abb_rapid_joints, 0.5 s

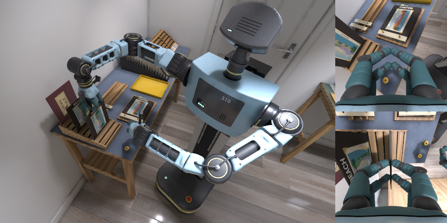R joints -45 90 47 101 -87 92 78, 400 -471 1031, -2 5 -100, -39 92 5, 3, tips 19 -12 129, 19 8 128, -19 9 128, -19 -9 128. L joints 65 -12 -93 69 -77 47 -160, 292 -294 939, -36 -66 -66, -75 63 -23, 0, tips 19 6 130, 19 -7 130, -19 -6 130, -19 7 131. Torso joints 755. Base. Camera 638 140 1667, -56 -39 -73, -66 74 11
T_ROB_R: MoveAbsJ [-45.2,90.0,46.9,101.2,-87.0,92.3,78.1], vmax, fine, tool0;
T_ROB_R: g_MoveTo 3.4;
T_ROB_R: Set_thumb [18.5,-11.6,129.1];
T_ROB_R: Set_index [18.6,8.1,128.4];
T_ROB_R: Set_middle [-18.6,8.5,128.2];
T_ROB_R: Set_ring [-18.6,-8.8,128.2];
T_ROB_L: MoveAbsJ [64.9,-12.3,-93.1,68.6,-77.0,46.6,-159.7], vmax, fine, tool0;
T_ROB_L: g_MoveTo 0.0;
T_ROB_L: Set_thumb [18.6,5.7,130.2];
T_ROB_L: Set_index [18.6,-7.4,130.5];
T_ROB_L: Set_middle [-18.6,-6.0,130.0];
T_ROB_L: Set_ring [-18.6,7.2,130.5];
Set_torso [754.5];
Set_base [0.0,0.0,0.0];

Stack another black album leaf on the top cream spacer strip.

T_ROB_R: MoveAbsJ [-46.3,90.2,45.1,101.0,-87.4,89.3,77.8], vmax, fine, tool0;
T_ROB_R: g_MoveTo 16.5;
T_ROB_R: Set_thumb [18.5,-15.1,131.4];
T_ROB_R: Set_index [18.6,18.2,132.5];
T_ROB_R: Set_middle [-18.6,18.1,132.5];
T_ROB_R: Set_ring [-18.6,-17.7,132.5];
T_ROB_L: MoveAbsJ [64.8,-12.6,-93.0,68.0,-76.8,46.8,-160.0], vmax, fine, tool0;
T_ROB_L: Set_thumb [18.6,4.3,130.0];
T_ROB_L: Set_index [18.6,-3.6,128.7];
T_ROB_L: Set_middle [-18.6,-2.3,128.8];
T_ROB_L: Set_ring [-18.6,3.3,128.9];
Set_base [-0.1,-0.1,0.0];
